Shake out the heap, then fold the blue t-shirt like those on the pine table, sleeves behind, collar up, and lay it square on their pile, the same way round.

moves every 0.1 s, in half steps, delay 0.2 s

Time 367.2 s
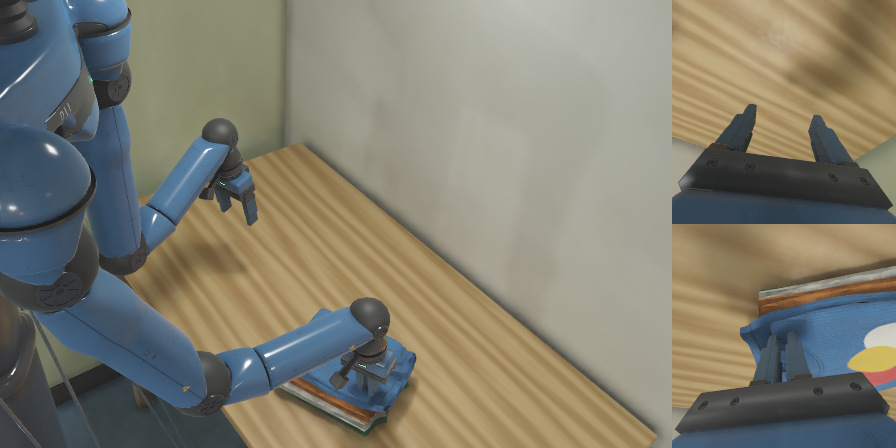C540 R528786467509599512413502549012e456720417 L453762569514599509420505560072e405730500

R514502492
R512502492
R510502494
R510502494
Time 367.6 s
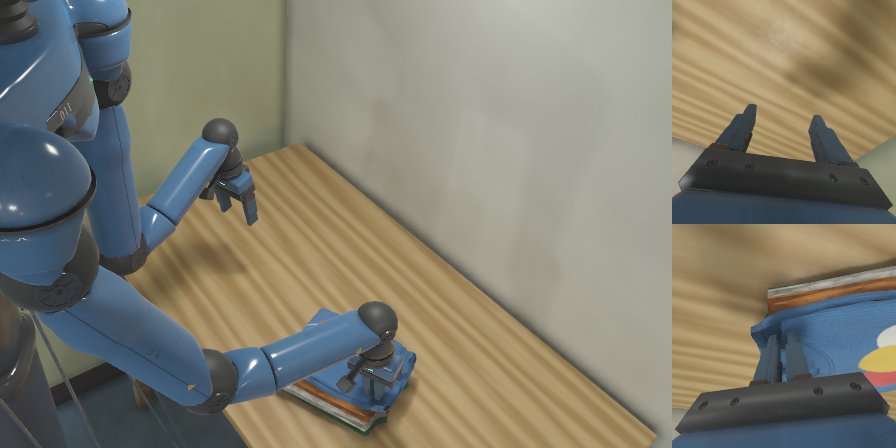C540 R531786465509599512413502549012e458719417 L453762569514599509420505560072e405730500

R508500494
R508494496500500498500
R506490496
R506482496500500498500
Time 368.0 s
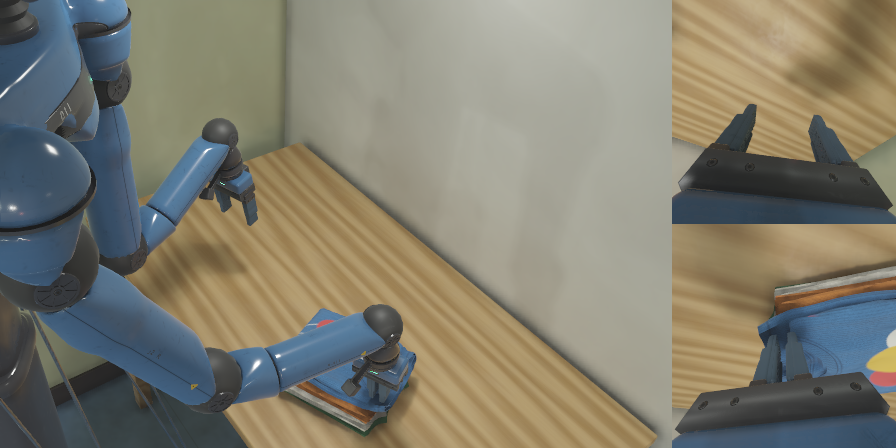C540 R533786464509599512413502549012e459719417 L453762569514599509420505560072e405730500

R506476496500500498500
R504474496500500496500
R504474496500500496500
R504476498
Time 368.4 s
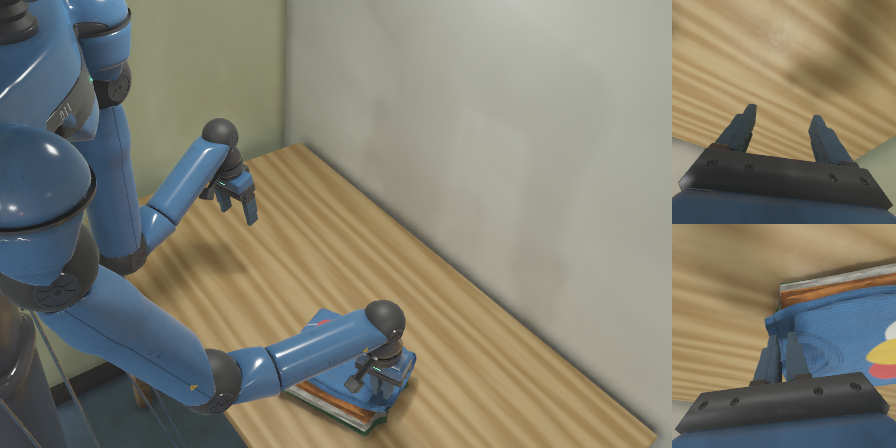C540 R535781463511599513413504549012e458719416 L453762569514599509420505560072e405730500

R504480500500500498500
R502488500
hold
hold
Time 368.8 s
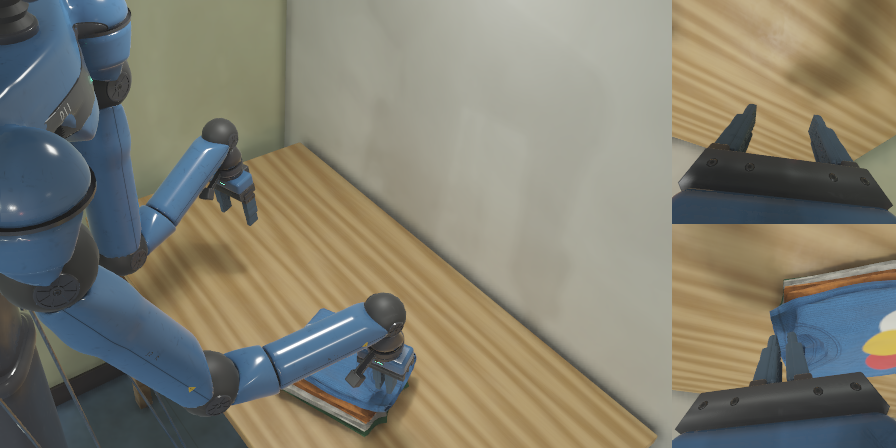C540 R535777463513598513413505549012e458719416 L453762569514599509420505560072e405730500

hold
R500492498500498500506
R502484494500498500512
R506480492500496498500
R506474492502496498512
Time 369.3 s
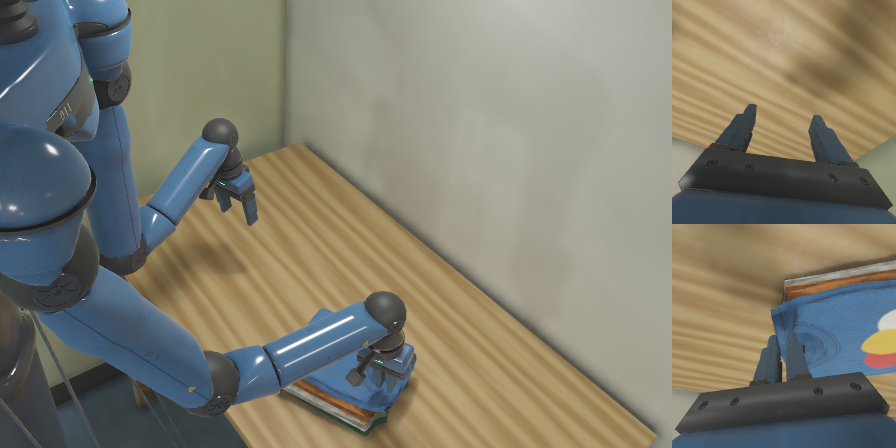C540 R535776462513598513412505548018e458719416 L453762569514599509420505560072e405730500

R506468490502496500500
R508466488500494500507
R510462488502494500500
R510458488502492500506
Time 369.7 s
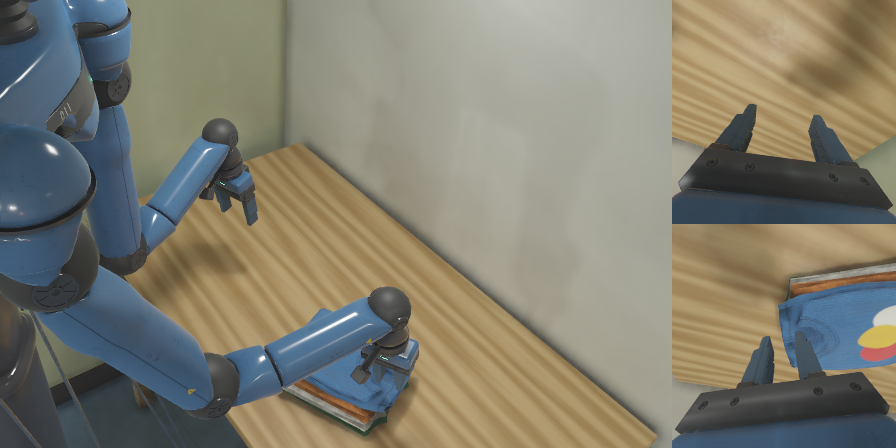C540 R537769460513598514411506544037e459719415 L453762569514599509420505560072e405730500

R510458486502492500500
R510458486502494500506
R510456486500494500500
R510456486500492500507
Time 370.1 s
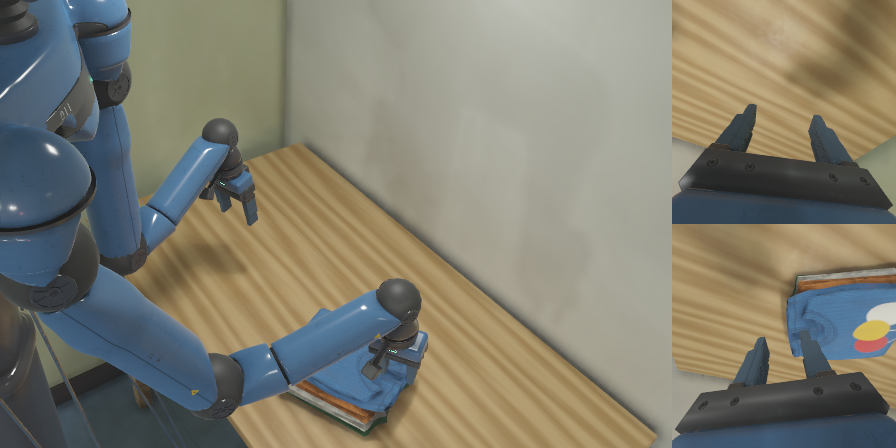C540 R540760457513598517408505540049e461718414 L453762569514599509420505560072e405730500

R510456486502492498500
R510458486502494498506
R508462488502494500500
R508464488502494500506
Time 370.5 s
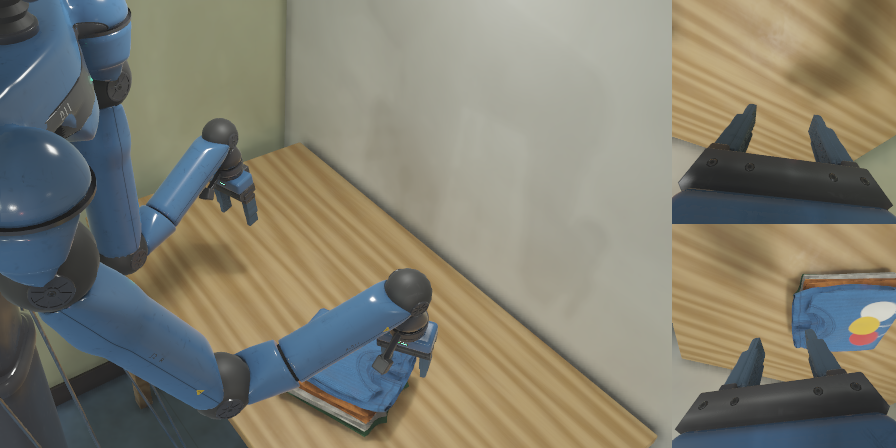C540 R542750454513598518406506535062e464717413 L453762569514599509420505560072e405730500

R508468490500494500500
R506472492500496500507
R506478492500496500500
R504482494
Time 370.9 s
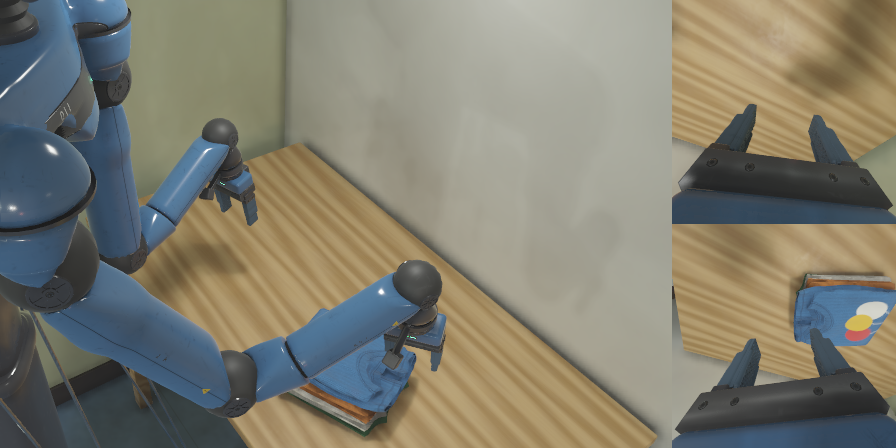C540 R544743452512597519405505531075e467715413 L453762569514599509420505560072e405730500

R502490498
hold
hold
hold
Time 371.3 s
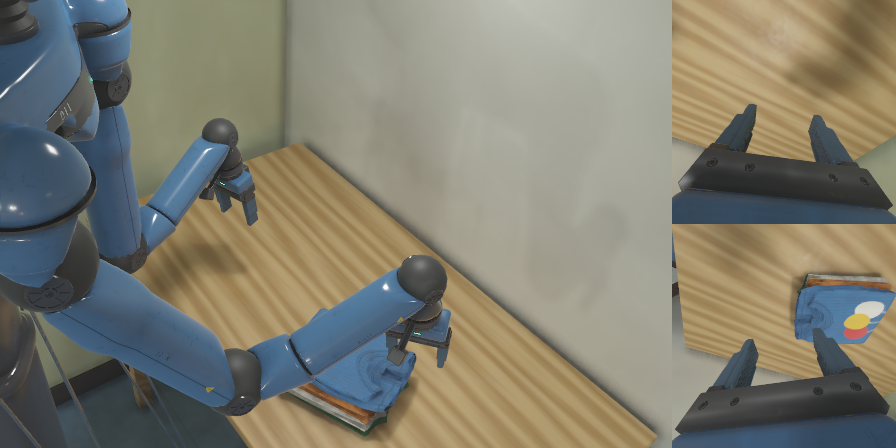C540 R544741451512597519405505529075e469714413 L453762569514599509420505560072e405730500

hold
hold
hold
hold
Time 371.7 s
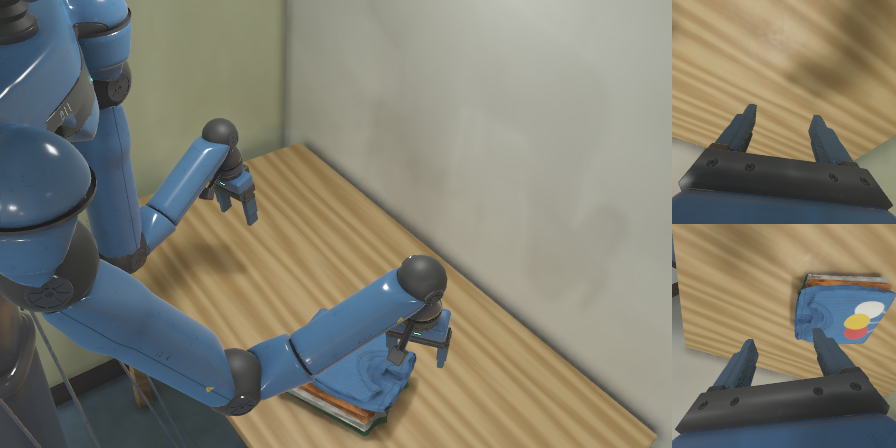C540 R544741452511597519405505530075e469714413 L453762569514599509420505560072e405730500

hold
hold
hold
hold
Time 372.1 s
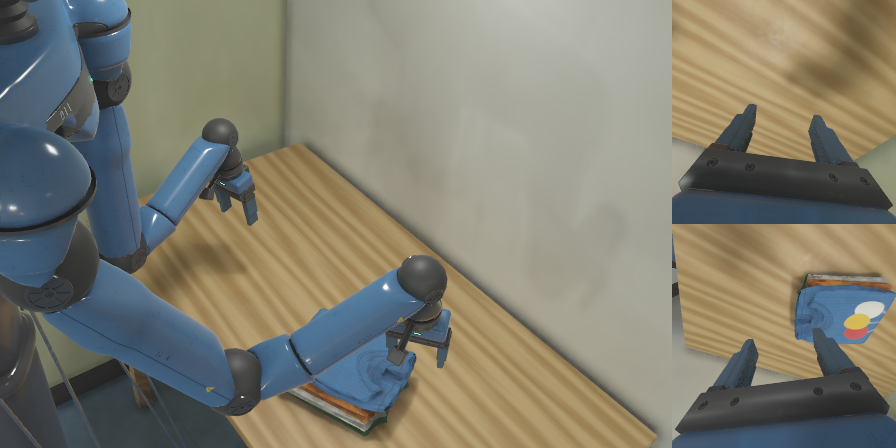C540 R544741452511597519405505530075e469714413 L453762569514599509420505560072e405730500

done
